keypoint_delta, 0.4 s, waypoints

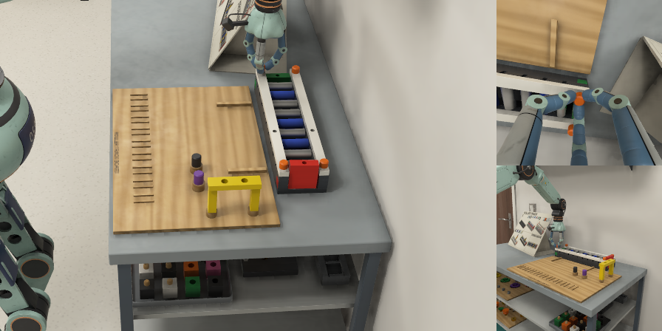R 93 1012 1619, -1 100 -1, 23 1 97, 12, tips 0 -14 145, 13 6 145, -11 6 145. Base. Camera 1951, 4 63 78, 100 -6 0

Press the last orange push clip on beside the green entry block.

R500509500502501511497500489t500518490i478486485m521488485
